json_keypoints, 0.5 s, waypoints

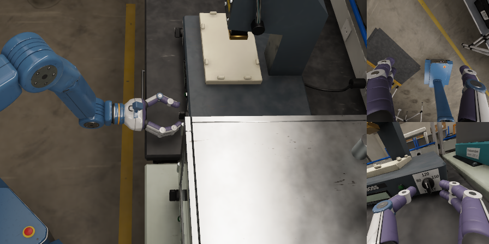R 692 -423 963, 74 -66 -14, -68 -71 -21, 47, tips 0 -32 145, 12 31 146, -12 32 146. L 659 225 1114, 0 0 -100, 0 -100 0, 126, tips 0 75 145, 12 -74 147, -12 -74 147. Camera 166 -857 2000, 43 33 -84, 67 -74 5
{"right": {"points": [603.8, -343.9, 980.1, 714.7, -399.8, 969.9, 669.7, -446.8, 955.9], "thumb": [0.0, -32.3, 145.0], "index": [11.5, 30.6, 146.4], "middle": [-11.5, 32.1, 146.3]}, "left": {"points": [659.7, 225.3, 1234.2, 659.6, 152.4, 1114.2, 659.4, 298.5, 1114.3], "thumb": [0.0, 75.2, 145.4], "index": [11.5, -74.1, 146.5], "middle": [-11.5, -74.1, 146.5]}}

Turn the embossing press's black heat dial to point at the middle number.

{"right": {"points": [553.2, -298.7, 1002.7, 665.0, -353.5, 992.8, 618.0, -402.7, 978.3], "thumb": [0.0, -33.7, 145.1], "index": [11.5, 32.9, 146.3], "middle": [-11.5, 33.4, 146.4]}, "left": {"points": [659.6, 225.4, 1234.2, 659.8, 152.5, 1114.1, 659.6, 298.6, 1114.3]}}
